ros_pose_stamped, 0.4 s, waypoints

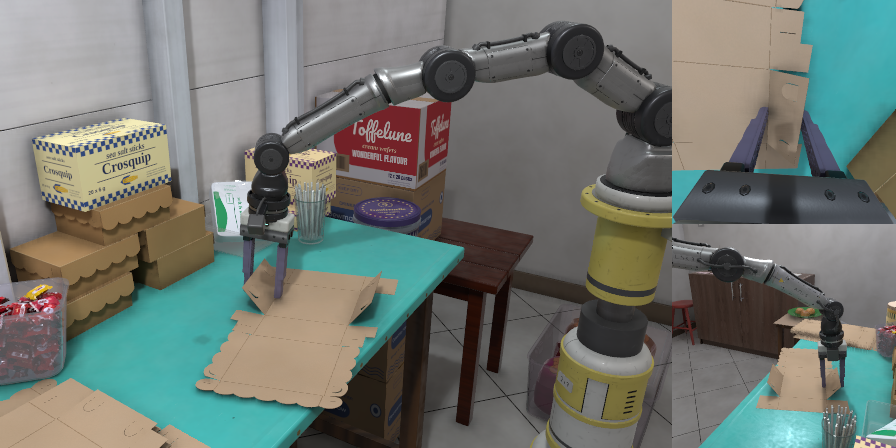R 614 -132 20, 8 -5 -100, 89 -45 10, 43. Camera 732 790 510, -24 -90 -37, -97 26 1
pose: {position: {x: 0.6139, y: -0.1323, z: 0.0203}, orientation: {x: 0.852, y: 0.521, z: 0.024, w: 0.042}}
gripper: {position: 0.0431}

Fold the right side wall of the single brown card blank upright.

pose: {position: {x: 0.6060, y: -0.1286, z: 0.0164}, orientation: {x: 0.853, y: 0.522, z: -0.002, w: 0.002}}
gripper: {position: 0.0233}
